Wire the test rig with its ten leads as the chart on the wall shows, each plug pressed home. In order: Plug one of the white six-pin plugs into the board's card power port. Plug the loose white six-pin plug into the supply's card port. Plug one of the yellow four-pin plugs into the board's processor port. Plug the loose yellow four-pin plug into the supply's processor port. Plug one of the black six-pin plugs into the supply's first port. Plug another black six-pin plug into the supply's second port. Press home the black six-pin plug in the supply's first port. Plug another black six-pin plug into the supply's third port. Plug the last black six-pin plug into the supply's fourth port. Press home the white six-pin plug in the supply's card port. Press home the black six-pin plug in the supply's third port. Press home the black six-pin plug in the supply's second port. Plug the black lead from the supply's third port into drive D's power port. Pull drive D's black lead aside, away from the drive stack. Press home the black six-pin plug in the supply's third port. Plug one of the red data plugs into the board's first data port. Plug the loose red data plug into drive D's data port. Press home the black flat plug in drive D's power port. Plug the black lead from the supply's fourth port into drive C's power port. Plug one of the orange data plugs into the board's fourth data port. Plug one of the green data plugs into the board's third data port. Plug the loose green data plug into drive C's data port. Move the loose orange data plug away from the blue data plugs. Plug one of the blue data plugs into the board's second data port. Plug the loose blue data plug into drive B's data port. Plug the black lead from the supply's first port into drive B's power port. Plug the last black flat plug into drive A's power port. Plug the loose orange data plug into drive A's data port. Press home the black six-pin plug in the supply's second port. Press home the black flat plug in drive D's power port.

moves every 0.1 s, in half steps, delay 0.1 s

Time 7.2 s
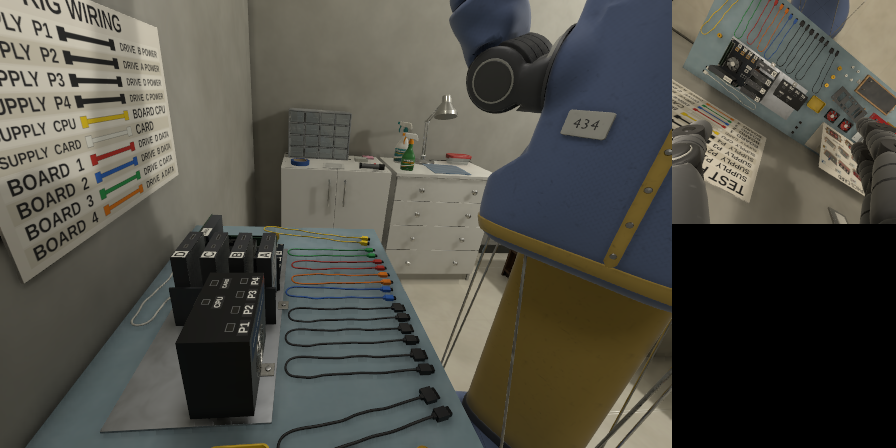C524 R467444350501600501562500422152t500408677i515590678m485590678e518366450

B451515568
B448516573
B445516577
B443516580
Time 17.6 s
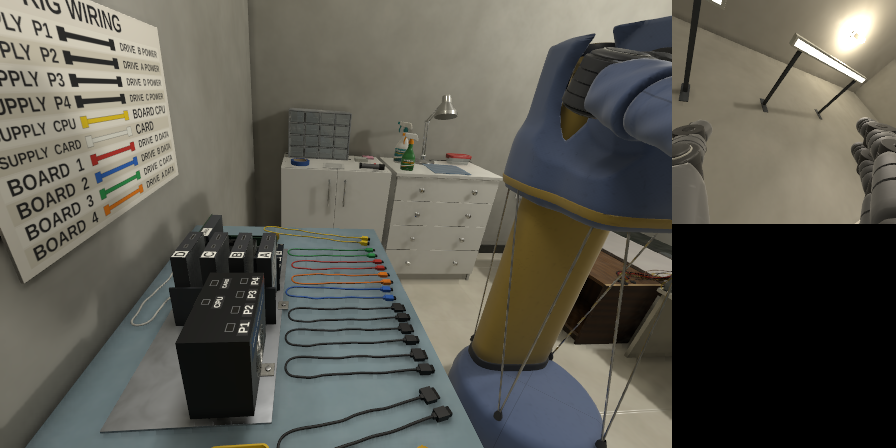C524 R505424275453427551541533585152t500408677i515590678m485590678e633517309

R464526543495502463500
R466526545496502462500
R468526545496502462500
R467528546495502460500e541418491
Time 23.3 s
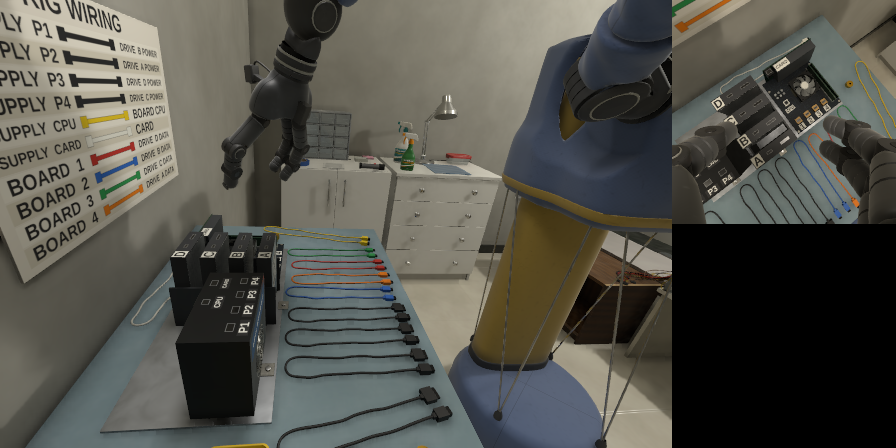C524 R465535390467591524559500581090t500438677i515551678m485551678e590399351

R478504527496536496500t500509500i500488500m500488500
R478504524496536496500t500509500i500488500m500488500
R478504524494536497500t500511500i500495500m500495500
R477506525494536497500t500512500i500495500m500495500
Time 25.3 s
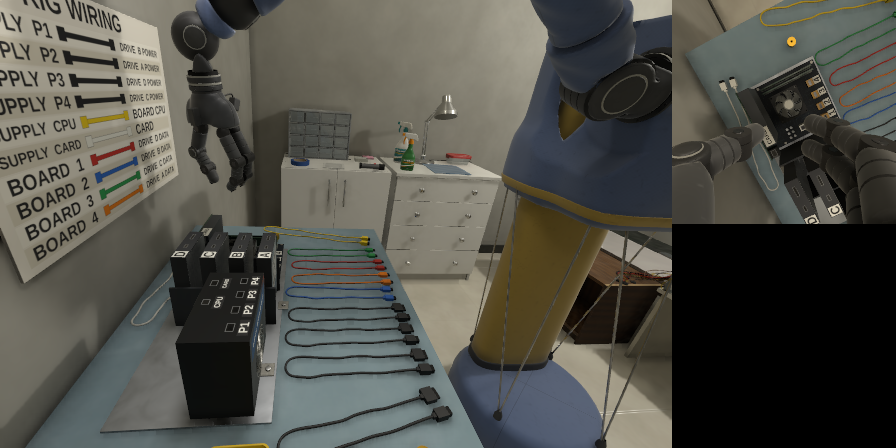C524 R437548418506599513590500455042t500467676i515531678m485531678e540406408

R471516539493536504500e461546535
R473518541494536506500e460548533
R471520542493536507500e461550532
R470522543493536507500e463554531
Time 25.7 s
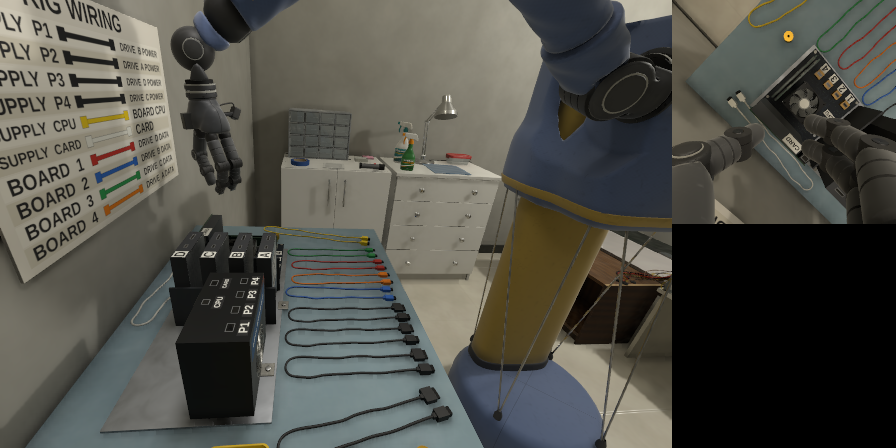C524 R430552426506600507574500433042t500467676i515531678m485531678e534413414

R468522545494536508500e463554531
R468522545496536507500e464556529
R468524545496538507500e464560526
R468526542494536508500e466562522
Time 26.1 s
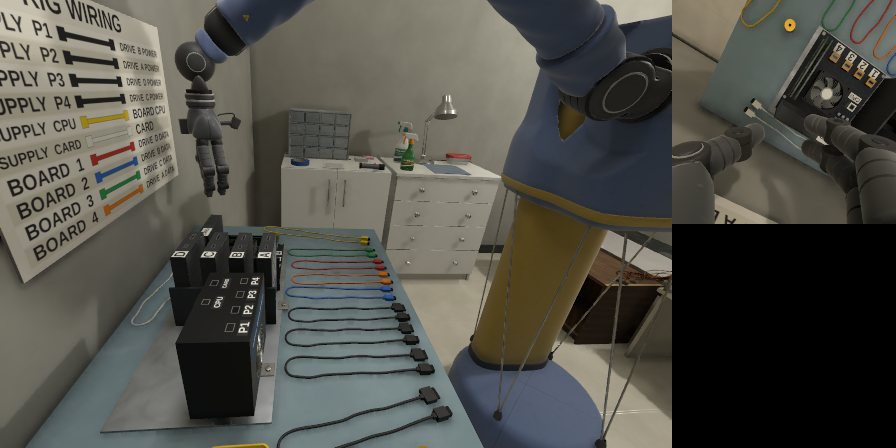C524 R423558435502600502553500415042t500467676i515531678m485531678e529421419

R468528542496536510500e466564519
R467536541497536508500e466572519
R468546536498536507500e464580518
R473556529498530507500e466586511
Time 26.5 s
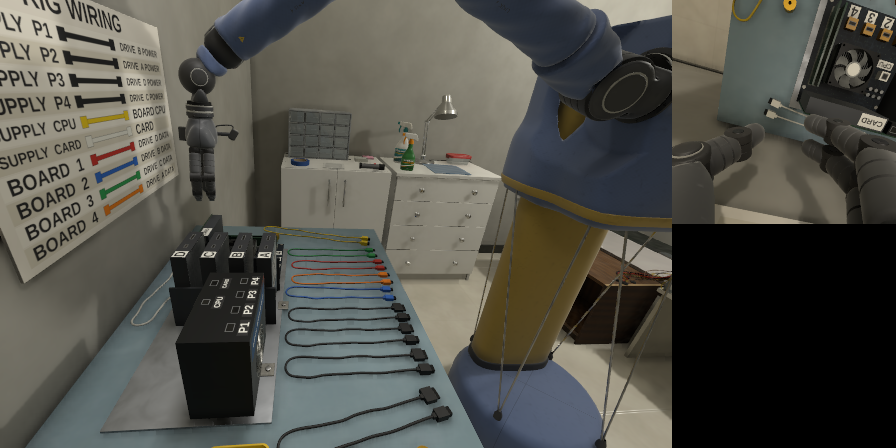C524 R415565444497600499527500404042t500467676i515531678m485531678e523431422

R476560521500524506500e469588508
R481562510500518503500e472592505
R487562501499514501500e474590508
R490562501499510501500e479580515
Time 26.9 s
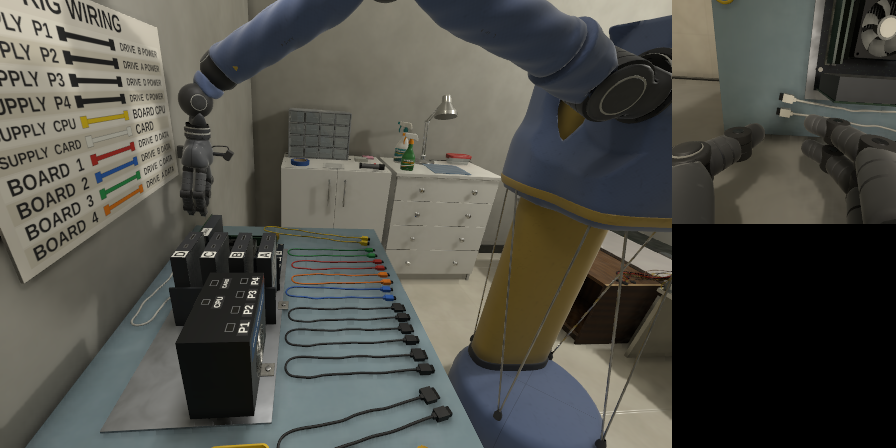C524 R409578448494600500508500400042t500467676i515531678m485531678e518447422

R492558500500508503500e481566521
R496534501e487548518
R500508500499502501500
hold
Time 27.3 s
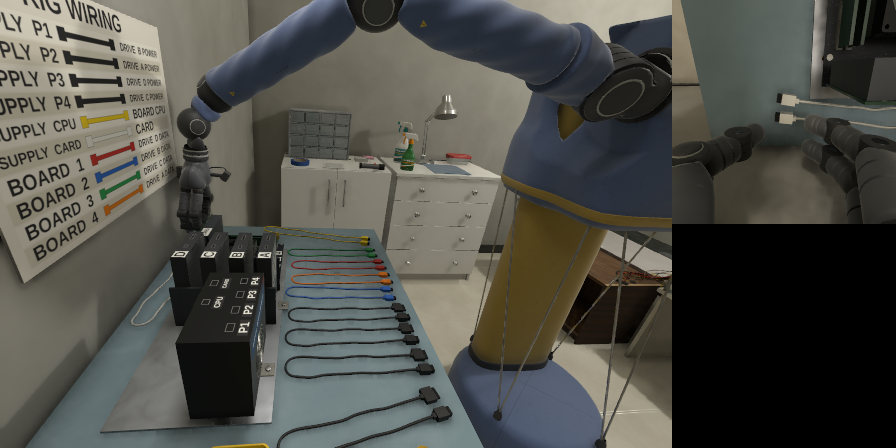C524 R407591448494600500502500400042t500467676i515531678m485531678e515457423

hold
hold
hold
R504498499
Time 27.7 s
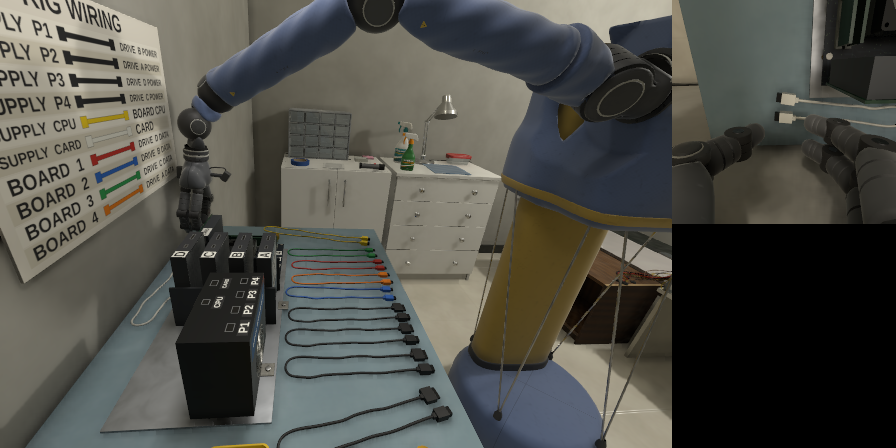C524 R407590448493600500502500400042t500467676i515531678m485531678e515457423

hold
hold
hold
hold
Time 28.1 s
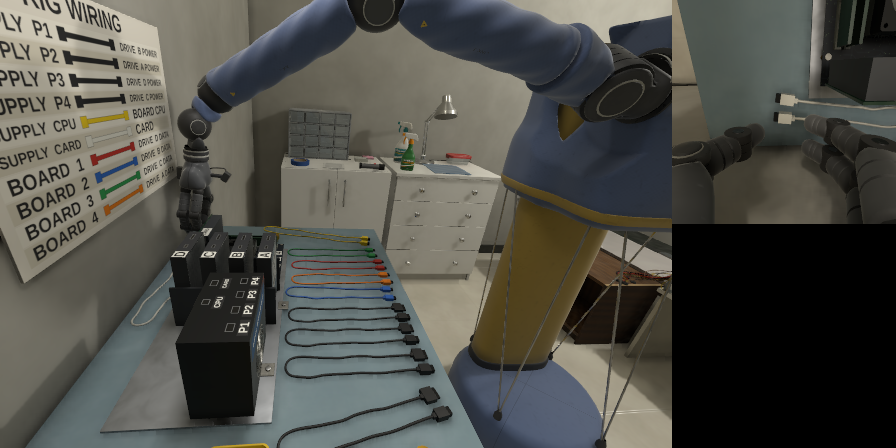C524 R407590447493600500502500400042t500467676i515531678m485531678e515456423

R501518504500502500500
R503540509500504500500
R501546510500504500500
R501536507
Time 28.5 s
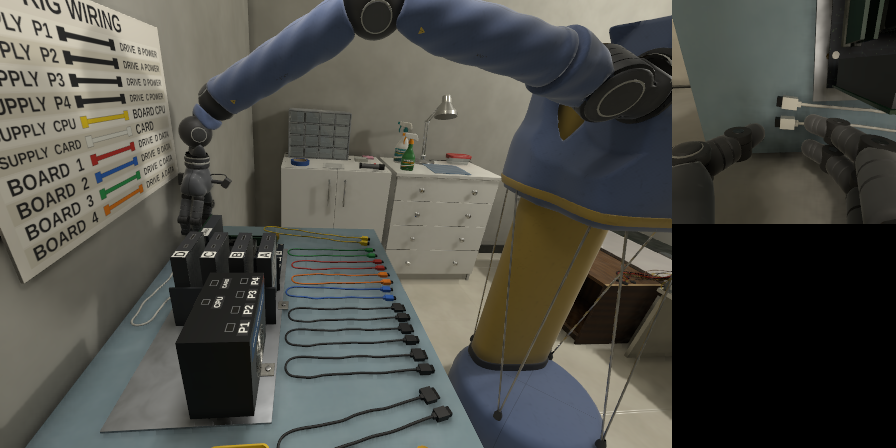C524 R407596448493600500500500400042t500467676i515531678m485531678e514460424

R503524506
R504514501
R503506500
hold
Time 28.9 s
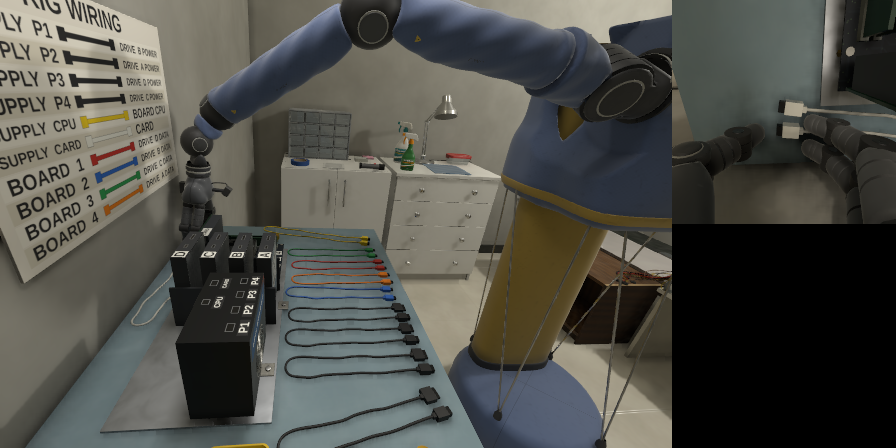C524 R407601449493600500499500400041t500467676i515530677m485531678e514463425

hold
Rt500504500i500496501m500495500
hold
Rt500505500m500495500
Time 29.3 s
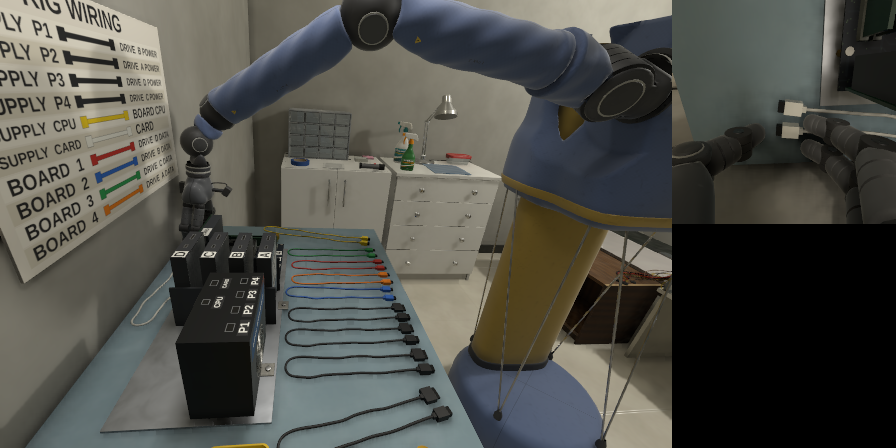C524 R407601449493600500499499400038t500469676i515530678m485529678e513464426

Rt500504500i500495500m500495500
R504506504t500504500m500495500
Rt500504500m500495500
Rt500504500m500495500
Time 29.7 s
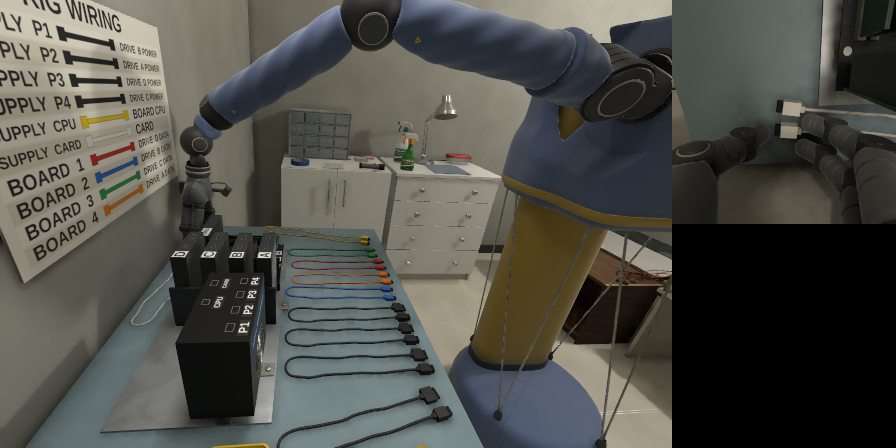C524 R407601449493600499499499400030t500474676i515529678m485523678e513464426

Rt500504500m500495500
Rt500504500m500495500
Rt500505500i500500501m500495500
Rm500495500
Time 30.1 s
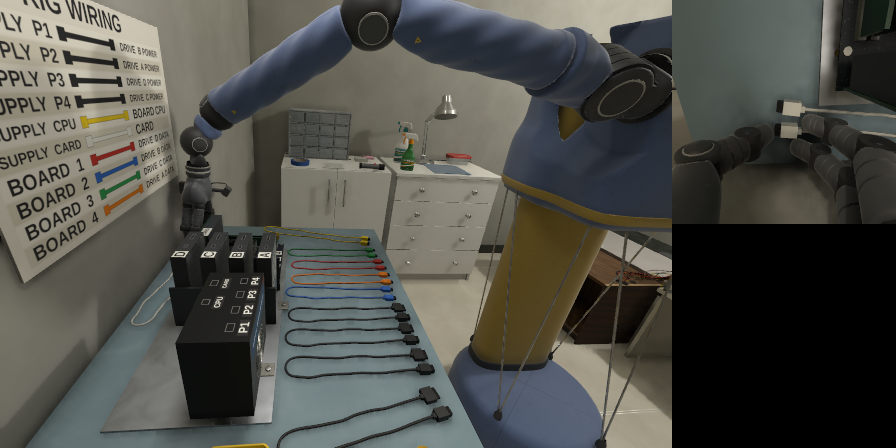C524 R407601449493600499499499400022t500478676i515529678m485517678e513464426

Rt500505500m500495500
Rt500505500m500495500
Rt500505500m500495500
Rt500505500m500494500
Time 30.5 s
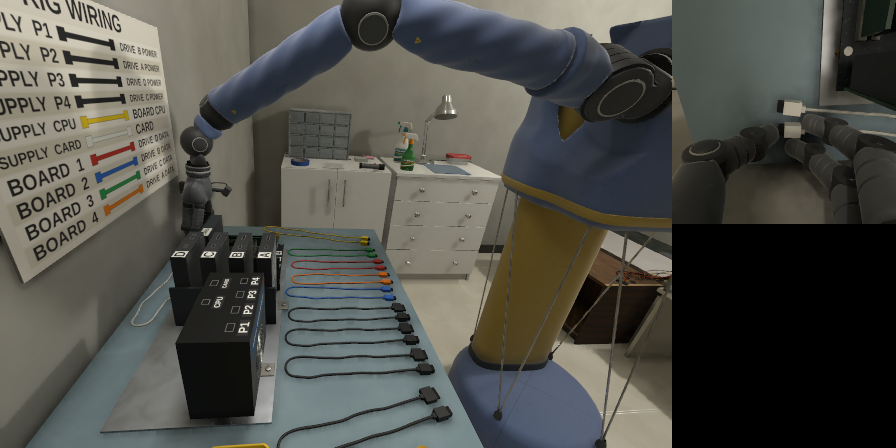C524 R407601449493600499499499400014t500484676i515529678m485511678e513464426

Rt500505500
Rt500501499i500498500m500499499
Rt500504498i500494499m500498498
Rt500507496i500491498m500495497
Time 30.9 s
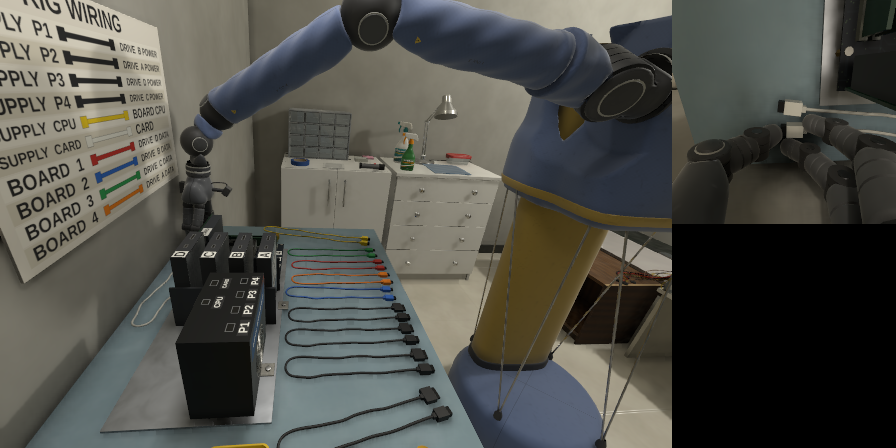C524 R407601449493600499499499400009t500486676i515529678m485507678e513464426

Rt500508496
Rt500505498i500493499m500497499
Rt500500501i500496500m500501501
Rm500502501
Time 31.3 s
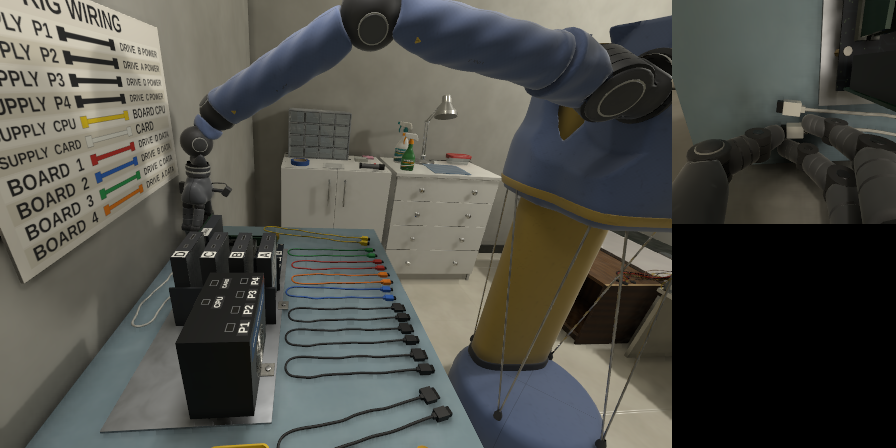C524 R407601449493600499499499400005t500489675i515529677m485503676e513464426

Rt500501500i500495500
Ri500494499m500499500
R504502504m500499500
R504494504
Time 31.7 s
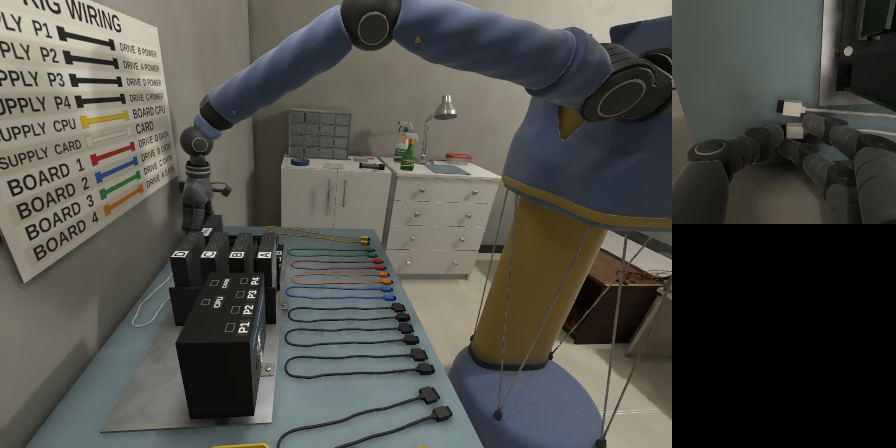C524 R407601449493600499499499400006t500488676i515529678m485504677e513464426

R503484506
R503470506t500503499
R503470506t500503499e499512501
Rt500504499i500498500m500499500
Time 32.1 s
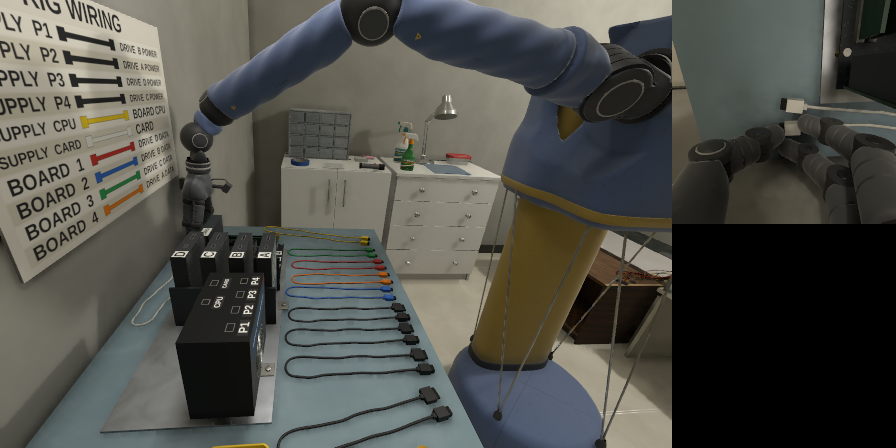C524 R406597450493600500499500400002t500489675i515523677m485504677e514462425

Rt500500501i500500501m500502501
R501498501t500502501i500498501
Ri500497501
Ri500496501
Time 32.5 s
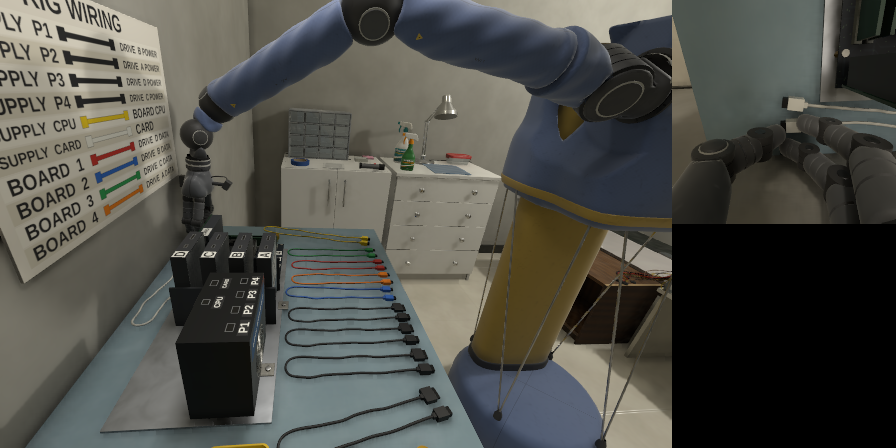C524 R407597450493600500499500400001t500491676i515522678m485506678e514462424

Ri500496500
Ri500495500
R503496500i500495500
Rt500493500m500508500
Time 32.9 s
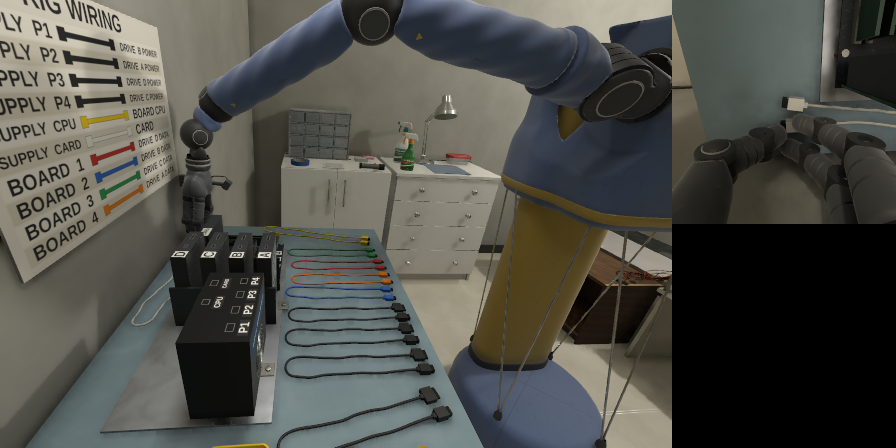C524 R407596450493600500499500400000t500492676i515517678m485506678e514462424

R504492501t500484500i500506500m500516500
R504490501t500477500i500516499m500523500
Rt500481500i500516500m500519500
Ri500511500
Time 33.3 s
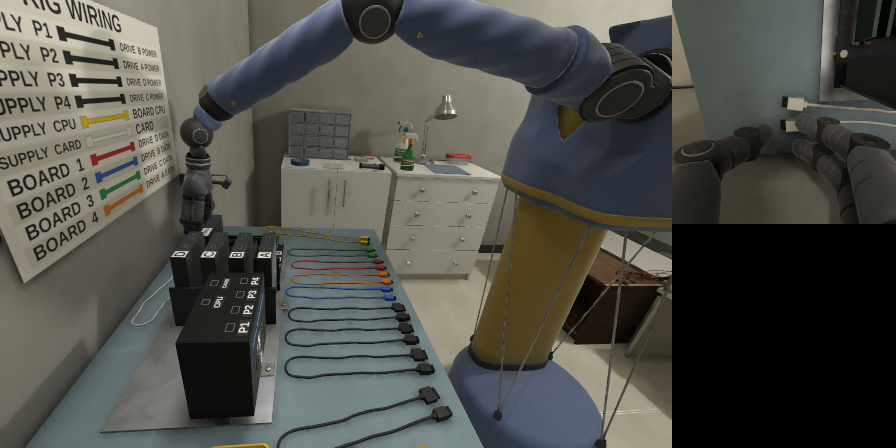C524 R407596450493600500499500400029t500473676i515525678m485524678e514461424

R501496501
hold
hold
hold
R503508497500488500500
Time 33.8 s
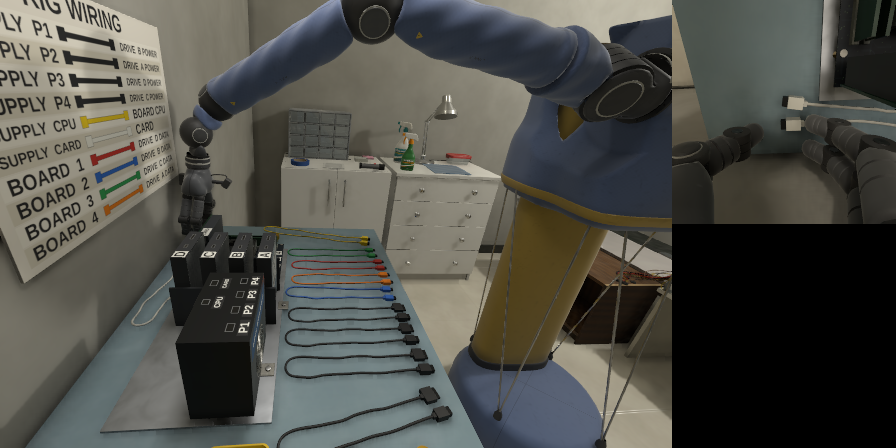C524 R407595450493600500499500400044t500466676i515532678m485532678e514461424

R503518494500478500500
R501524496500484500500
R501520499
R504510501
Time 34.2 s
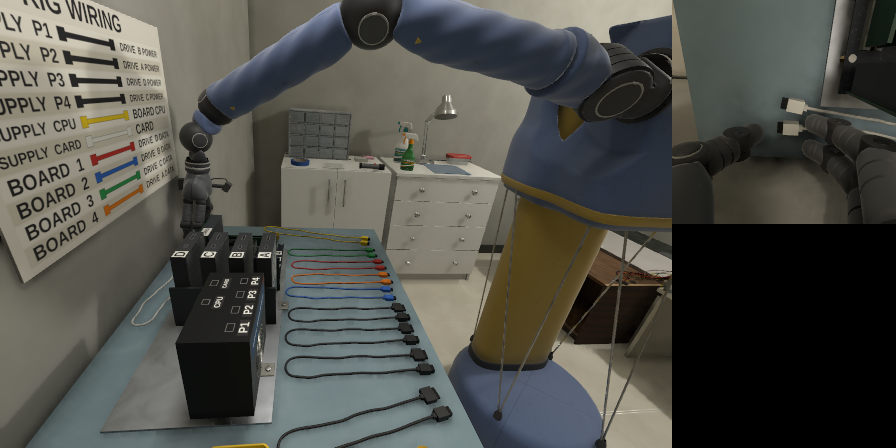C524 R406599449493600499510500400044t500466676i515532678m485532678e514464424

hold
hold
hold
Rt500504500i500496500m500497500
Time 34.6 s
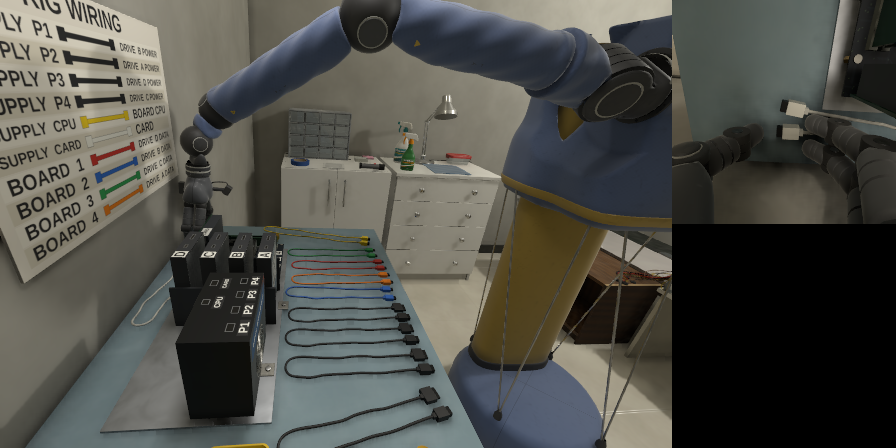C524 R407601449493600499510500400044t500466676i515532678m485532678e513465425

Rt500512500i500488500m500489500
Rm500489500
Rt500501500i500499500m500499500
Rt500506498i500495499m500496499
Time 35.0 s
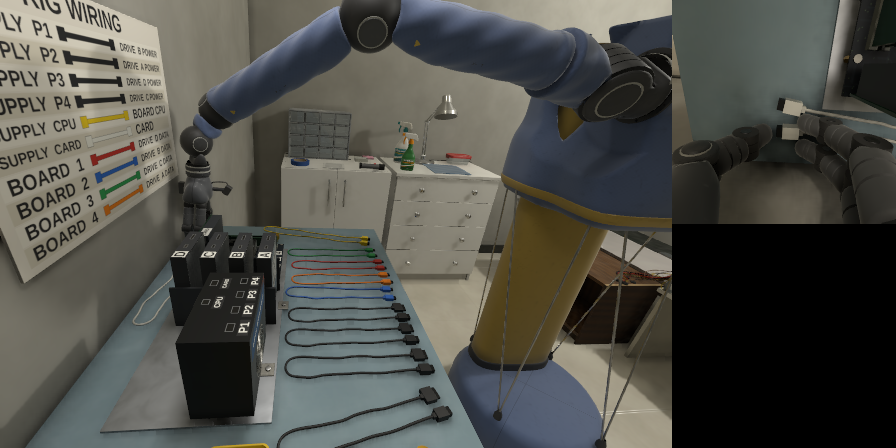C524 R406601449493600499510500400024t500476676i515523678m485523678e513465425

Rt500511496i500491497m500492497
Rt500516495i500487496m500488497
Rt500496502i500502501m500502501
Rt500498502i500501501m500501501
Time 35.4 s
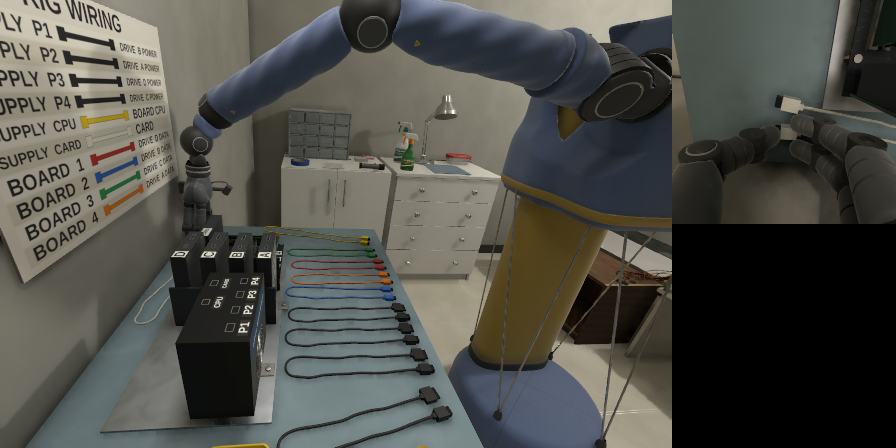C524 R406600449493600499510500400007t500486673i515515675m485516676e513465425

Rt500499501i500501501m500501501
Rt500502500
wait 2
R501502501
R503504503t500502499m500498500
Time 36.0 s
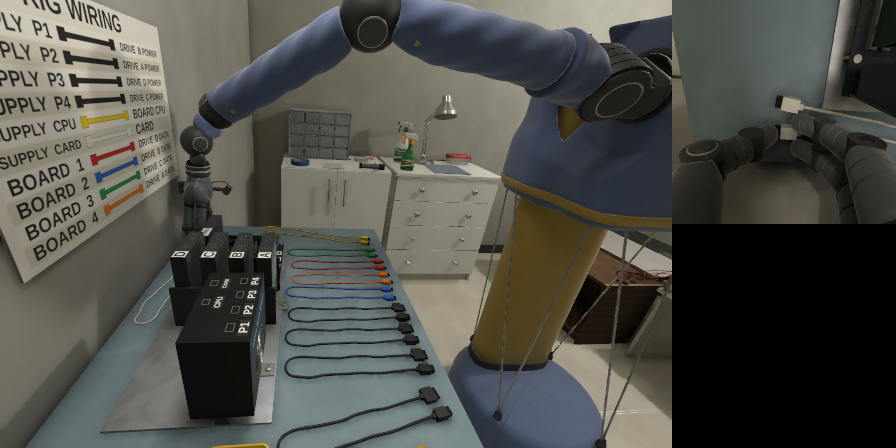C524 R406600449493600499510500400013t500482676i515517677m485518677e513465425

R503504511500502500500
R503502523500506500500
R504502530500508500500m500498500
R505504528500508500500
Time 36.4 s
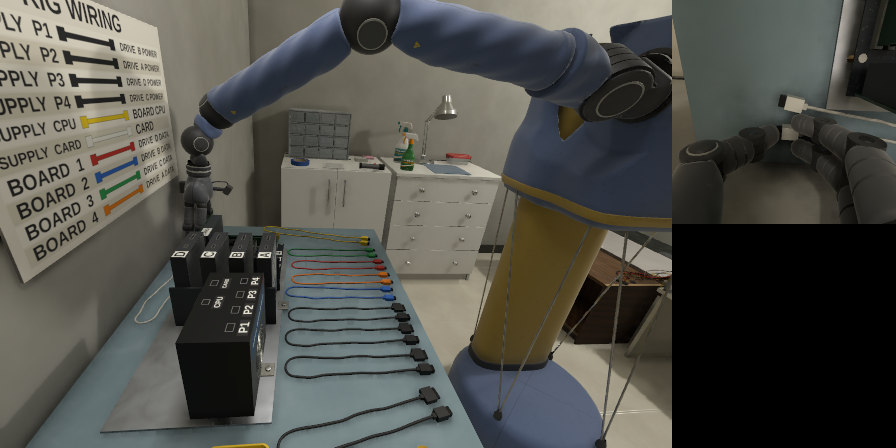C524 R406601451493600499508500400012t500483675i515517677m485519677e513466426

R508502528500510500500
R510502530500512500500t500500501
R512504530501514501500
R515502530500514500500m500498500e496526510
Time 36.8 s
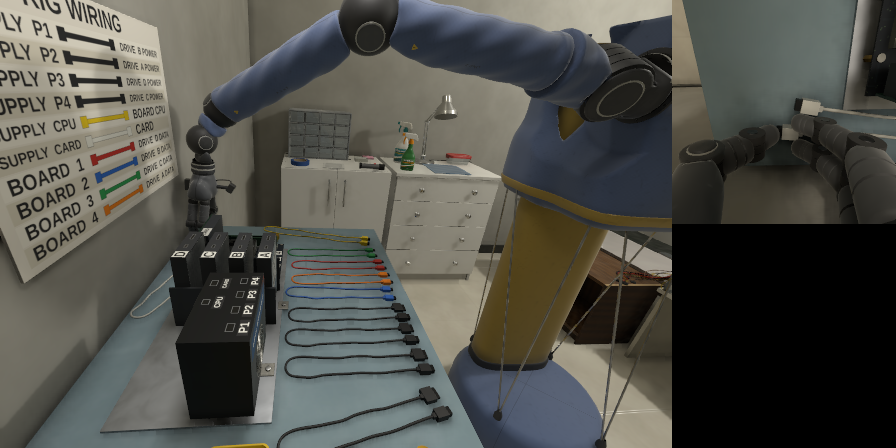C524 R407601456493600499501499400012t500483675i515517677m485520677e513466427

R517502531501516499500t500499500i500499501e496530507
R517504531501516499500t500499500i500500501m500498500
R518504530501516499500m500499500
R518504530501516499500t500498501i500501500
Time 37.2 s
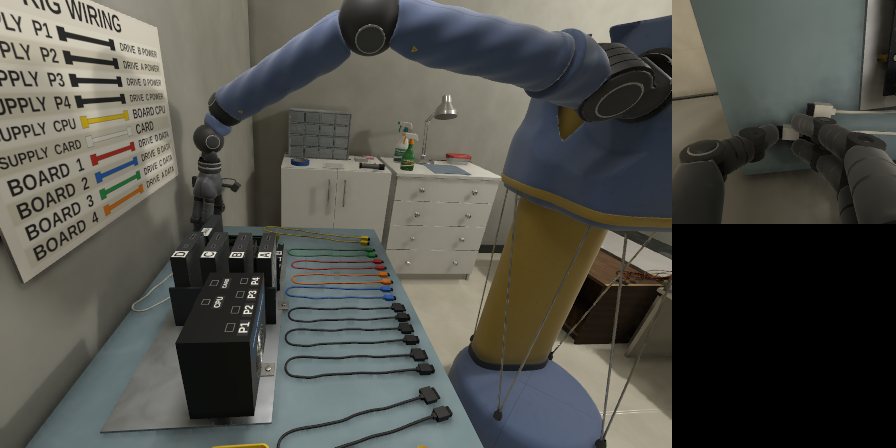C524 R409601462493600500489500401013t500483675i515517677m485520678e513466426

R518504530501518499500
R517504528500516500500t500497501i500502500
R514504520500510500500
R508504509501504499500i500502501m500497500
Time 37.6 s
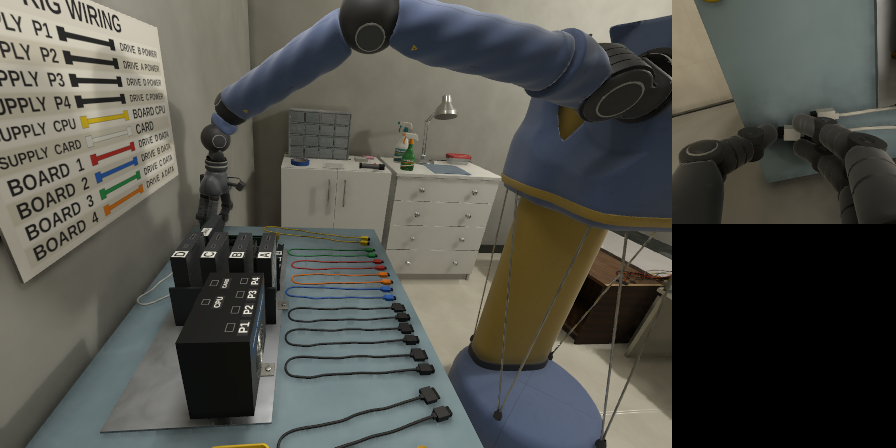C524 R412601467492600501477499403017t500481676i515518677m485522678e513465427

Rm500496500
hold
R504502504t500497500i500505501m500498500
R504492504i500506501
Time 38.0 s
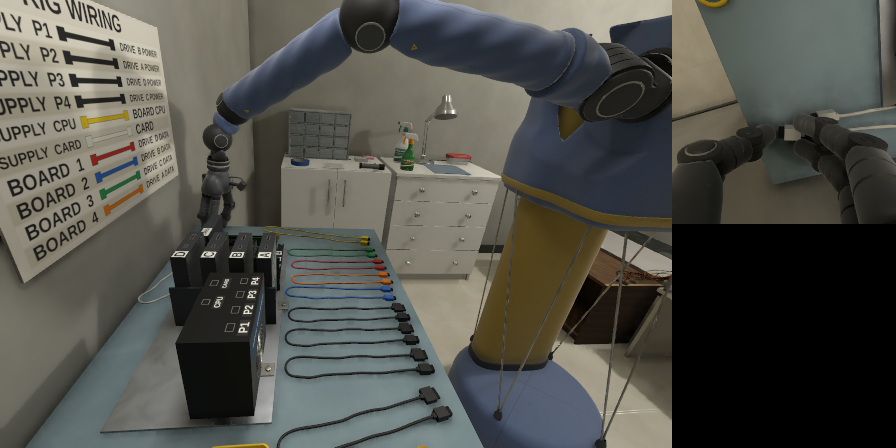C524 R413601468493600501476499403019t500479677i515519678m485522678e513465427

R507478502i500506501m500498500
R518460493500492497500t500499500i500505501
R531446483499482493500i500501500m500500499
R543440481499478490500i500499500m500501500
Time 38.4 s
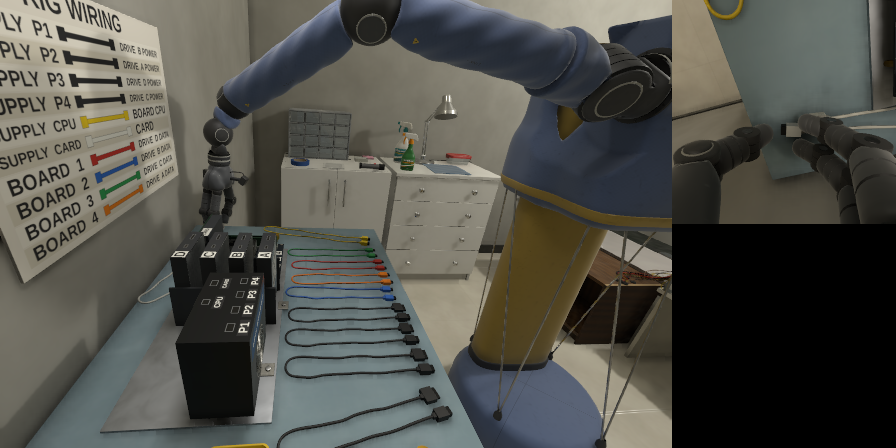C524 R415595467494600501480500402024t500476677i515525679m485521678e514462425

R544442479499478490500i500498499m500502500
R528462486499484493500
R511486494
Ri500499500
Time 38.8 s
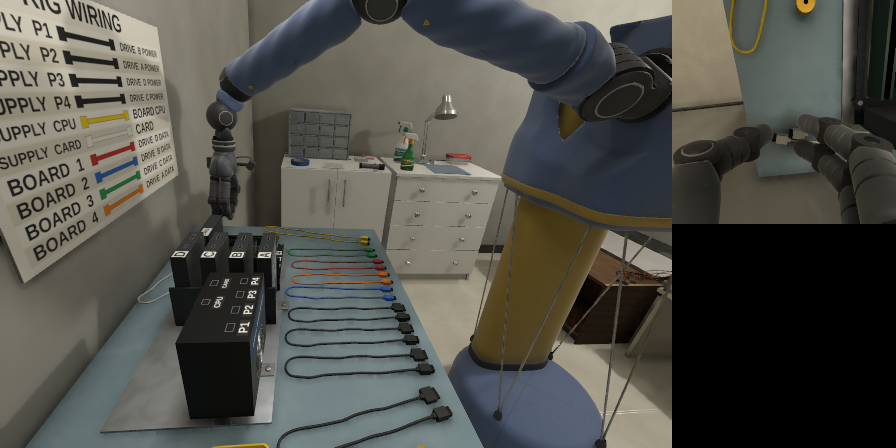C524 R422586464499600500493500400024t500476677i515523678m485522678e516454419

hold
R504494501
R504476501
R503462500
